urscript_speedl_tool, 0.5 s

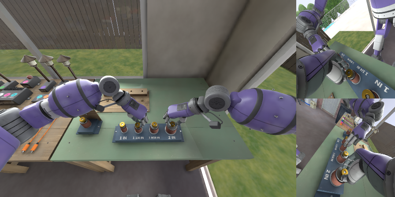R 118 433 227, 0 100 0, -97 0 24, 16, tips 13 31 124, 23 61 125, 6 62 125, -10 43 56. L -47 431 231, 0 100 1, -95 0 32, 4, tips 8 -39 122, 23 -63 126, 6 -54 122, -10 -43 56. Base. Head 0 48. Camera 528, 0 74 67, 100 0 0

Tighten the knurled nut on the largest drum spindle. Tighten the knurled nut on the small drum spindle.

speedl(in_tool([0.000, 0.000, 0.000, 0.00, 0.00, 0.06]), a=5) # right
rq_move(252) # right
set_thumb([0.000, 0.000, 0.000]) # right
set_index([0.000, 0.000, 0.000]) # right
set_middle([0.000, 0.000, 0.000]) # right
set_ring([0.000, 0.000, 0.000]) # right
speedl(in_tool([0.000, 0.000, 0.000, 0.00, 0.00, 0.00]), a=5) # left
rq_move(255) # left
set_thumb([0.003, -0.013, -0.006]) # left
set_index([-0.001, 0.006, -0.003]) # left
set_middle([0.000, 0.004, -0.002]) # left
set_ring([0.000, 0.000, 0.000]) # left
set_base([0.000, 0.000, 0.000])
set_head([0.00, 0.00])
